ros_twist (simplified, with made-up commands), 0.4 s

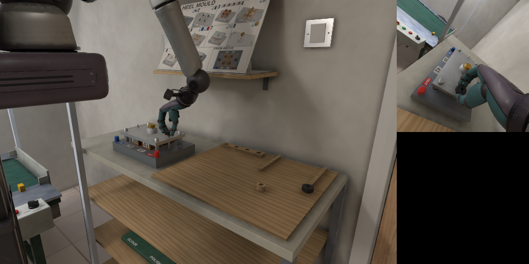R 445 231 110, -2 13 -99, -19 97 13, 23, tips 15 27 124, 24 64 125, 6 66 125, -10 43 56, -22 42 51. Base. Camera -9 -557 380, 58 76 -29, 80 -60 -1

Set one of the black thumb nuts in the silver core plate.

twist: {linear: {x: 0.000, y: -0.002, z: -0.005}, angular: {x: 0.01, y: -0.02, z: -0.07}}
gripper: {position: 0.008}
thumb: {thumb_x: 0.001, thumb_y: 0.003, thumb_z: -0.003}
index: {index_x: 0.000, index_y: 0.000, index_z: 0.000}
middle: {middle_x: -0.003, middle_y: -0.003, middle_z: -0.002}
ring: {ring_x: 0.000, ring_y: 0.000, ring_z: 0.000}
little: {little_x: 0.000, little_y: 0.000, little_z: 0.000}
cmd_vel: {linear: {x: 0.000, y: 0.000}, angular: {z: 0.000}}
